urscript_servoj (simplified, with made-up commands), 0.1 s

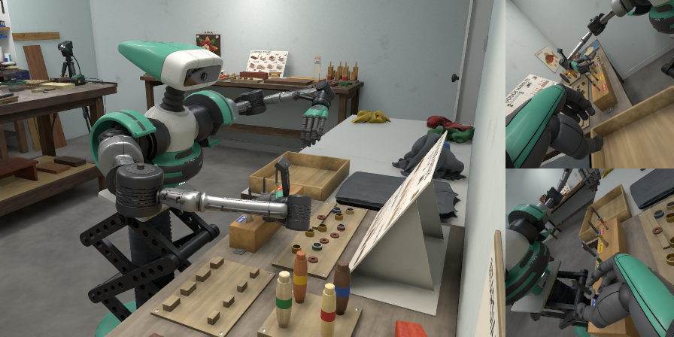R joints 104 45 -95 71 158 -107 -18, 442 -170 104, -95 6 -31, 11 98 -14, 19, tips 15 24 124, 15 70 125, 7 44 73, -10 40 65, -21 39 59. L joints 70 91 -41 106 147 -80 -68, 427 291 150, 3 -34 -94, -8 94 -34, 34, tips 15 -22 125, 21 -71 125, 4 -71 126, -12 -72 122, -27 -74 109. Torso joints 136. Base. Camera 901 -1038 524, -43 84 -32, 89 45 0
right: servoj([1.8090, 0.7830, -1.6565, 1.2437, 2.7606, -1.8704, -0.3199])
right: rq_move(206)
right: set_thumb([0.015, 0.024, 0.124])
right: set_index([0.015, 0.070, 0.125])
right: set_middle([0.007, 0.044, 0.073])
right: set_ring([-0.010, 0.040, 0.065])
right: set_little([-0.021, 0.039, 0.059])
left: servoj([1.2305, 1.5878, -0.7204, 1.8462, 2.5683, -1.4047, -1.1839])
left: rq_move(164)
left: set_thumb([0.015, -0.022, 0.125])
left: set_index([0.021, -0.071, 0.125])
left: set_middle([0.004, -0.071, 0.126])
left: set_ring([-0.012, -0.072, 0.122])
left: set_little([-0.027, -0.074, 0.109])
set_torso([0.136])
set_base([0.000, 0.000, 0.0000])

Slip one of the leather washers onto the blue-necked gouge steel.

right: servoj([1.8082, 0.7786, -1.6561, 1.2354, 2.7600, -1.8741, -0.3215])
right: rq_move(208)
right: set_middle([0.007, 0.044, 0.074])
right: set_ring([-0.010, 0.040, 0.066])
left: set_index([0.021, -0.072, 0.125])
left: set_little([-0.027, -0.075, 0.109])
